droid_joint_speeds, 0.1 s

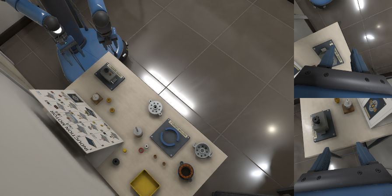R joints -1 -29 118 -14 -49 -158, 396 -249 892, 65 -17 -74, -25 -97 0, 70. L joints -35 32 67 0 -99 -7, 524 -93 933, 0 0 -100, 66 75 0, 44. Torso joints 771. Base. Camera 1244 -548 2146, -29 25 -92, 79 60 -9

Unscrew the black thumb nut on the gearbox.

[0.04, 0.02, -0.02, 0.04, 0.00, -0.08, 0.26, 0.00, 0.04, -0.08, 0.00, 0.03, 0.00, 0.53, 0.000, 0.016, -0.014, -0.03]
